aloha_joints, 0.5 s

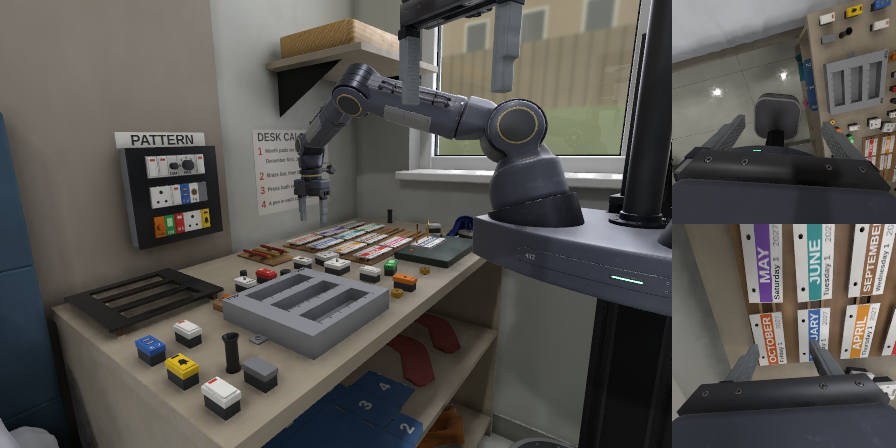R joints 47 57 -63 58 50 68 66, 223 -746 865, -1 1 -100, -31 95 1, 72. L joints -42 36 -5 73 -13 84 41, 445 -34 1147, 0 0 -100, 0 -100 0, 110. Torso joints 552. Base. Camera 777 249 1093, -53 -82 -21, -84 54 -3
[-0.737, 0.629, -0.088, 1.275, -0.224, 1.461, 0.709, 1.00, 0.812, 0.990, -1.099, 1.016, 0.873, 1.194, 1.143, 0.65, 0.552, 0.000, 0.000, 0.000]

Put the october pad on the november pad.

[-0.736, 0.629, -0.089, 1.275, -0.224, 1.461, 0.709, 1.00, 0.914, 1.121, -1.048, 0.803, 0.902, 1.199, 1.233, 0.65, 0.552, 0.000, 0.000, 0.000]
